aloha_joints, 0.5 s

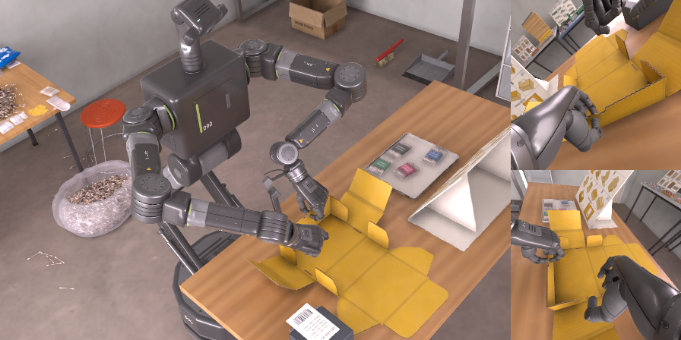R joints 99 35 -110 75 132 -52 -21, 525 -105 127, -38 15 -91, 60 79 -12, 25, tips 16 19 107, 17 74 107, 6 44 74, -10 41 66, -21 39 60. L joints 90 21 -108 115 43 -83 108, 428 28 55, -2 -1 -100, -100 -8 2, 0, tips 17 -37 105, 19 -51 106, 7 -46 62, -10 -43 55, -22 -42 51. Torso joints 267. Base. Camera 1311 -856 1381, -59 46 -66, 69 71 -11
[1.573, 0.373, -1.892, 2.011, 0.753, -1.444, 1.891, 0.00, 0.017, -0.037, 0.105, 0.019, -0.051, 0.106, 0.007, -0.046, 0.062, -0.010, -0.043, 0.055, -0.022, -0.042, 0.051, 1.732, 0.607, -1.923, 1.318, 2.309, -0.915, -0.358, 0.26, 0.016, 0.019, 0.107, 0.017, 0.074, 0.107, 0.006, 0.044, 0.074, -0.010, 0.041, 0.066, -0.021, 0.039, 0.060, 0.267, 0.000, 0.000, 0.000]

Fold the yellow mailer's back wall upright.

[1.559, 0.366, -1.904, 1.996, 0.747, -1.434, 1.891, 0.01, 0.021, -0.060, 0.090, 0.024, -0.030, 0.091, 0.007, -0.045, 0.063, -0.010, -0.043, 0.056, -0.022, -0.042, 0.051, 1.918, 0.588, -2.117, 1.457, 2.090, -0.680, 0.198, 0.26, 0.016, 0.019, 0.107, 0.017, 0.074, 0.107, 0.006, 0.043, 0.075, -0.010, 0.041, 0.065, -0.021, 0.039, 0.060, 0.266, 0.000, 0.000, 0.000]
